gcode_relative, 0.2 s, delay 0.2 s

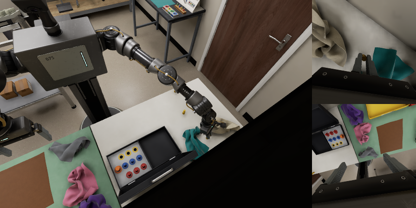R 547 -175 1303, 0 0 -100, 0 -100 0, 110. L 706 605 899, 35 16 -92, 42 -91 0, 13. Base. Camera 880 98 1835, -47 28 -84, 45 89 5

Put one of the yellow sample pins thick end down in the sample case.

T2 G91 G1 X-8.1 Y-24.7 Z25.1 A0.1 B-0.1 C-1.8 S10.2
